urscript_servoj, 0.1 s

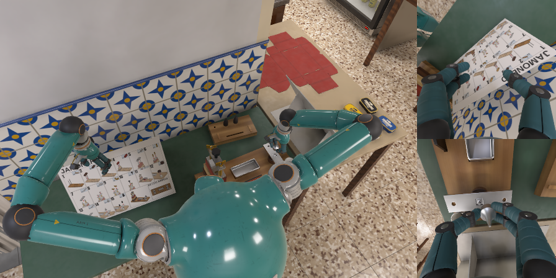R joints 89 110 -105 129 -92 58 -144, 300 -421 121, 6 1 -100, 100 0 6, 16, tips 0 -16 144, 12 16 145, -12 19 146. L joints 138 89 -118 109 -62 86 85, 392 332 342, 0 0 -100, 68 73 0, 59, tips 0 39 145, 12 -38 147, -12 -38 147. Torso joints 482. Base. Camera -306 183 1336, 53 -23 -82, -41 -91 -1
servoj([1.5530, 1.9196, -1.8260, 2.2455, -1.6036, 1.0085, -2.5175]) # right
rq_move(222) # right
set_thumb([0.000, -0.016, 0.144]) # right
set_index([0.012, 0.016, 0.145]) # right
set_middle([-0.012, 0.019, 0.146]) # right
servoj([2.4087, 1.5580, -2.0510, 1.9016, -1.0786, 1.5065, 1.4787]) # left
rq_move(135) # left
set_thumb([0.000, 0.039, 0.145]) # left
set_index([0.012, -0.038, 0.147]) # left
set_middle([-0.012, -0.038, 0.147]) # left
set_torso([0.482])
set_base([0.000, 0.000, 0.0000])

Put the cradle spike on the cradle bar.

servoj([1.5529, 1.9199, -1.8253, 2.2429, -1.5937, 1.0124, -2.5306]) # right
rq_move(252) # right
set_thumb([0.000, 0.005, 0.134]) # right
set_index([0.012, 0.000, 0.139]) # right
set_middle([-0.012, -0.002, 0.137]) # right
set_middle([-0.012, -0.039, 0.147]) # left
set_base([0.000, 0.000, 0.0003])
